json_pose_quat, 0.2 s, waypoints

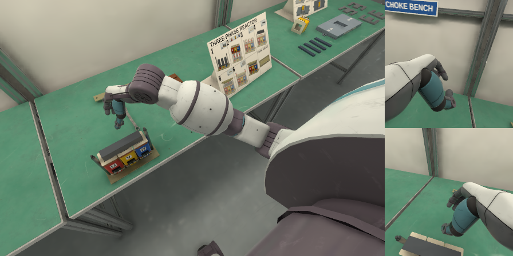R 624 -45 956, 1 46 -89, 100 -3 0, 56, tips 21 20 153, 30 96 155, 5 96 154. L 758 480 1143, 52 -52 -67, -84 -44 -32, 18, tips 24 -31 134, 25 -86 135, 8 -54 93. Base. Camera 127 -41 1501, 45 -32 -83, -58 -82 0
{"right": {"position": [0.624, -0.045, 0.956], "rotation": [0.164, -0.698, -0.677, -0.168], "gripper": 0.056, "thumb": [0.021, 0.020, 0.153], "index": [0.030, 0.096, 0.155], "middle": [0.005, 0.096, 0.154]}, "left": {"position": [0.758, 0.480, 1.143], "rotation": [0.069, 0.748, -0.527, 0.398], "gripper": 0.018, "thumb": [0.024, -0.031, 0.134], "index": [0.025, -0.086, 0.135], "middle": [0.008, -0.054, 0.093]}, "base": [0.000, 0.000, 0.000]}

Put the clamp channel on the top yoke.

{"right": {"position": [0.686, -0.060, 0.947], "rotation": [0.142, -0.705, -0.678, -0.151], "thumb": [0.021, 0.021, 0.153]}, "left": {"position": [0.758, 0.480, 1.144], "rotation": [0.069, 0.748, -0.528, 0.398]}}
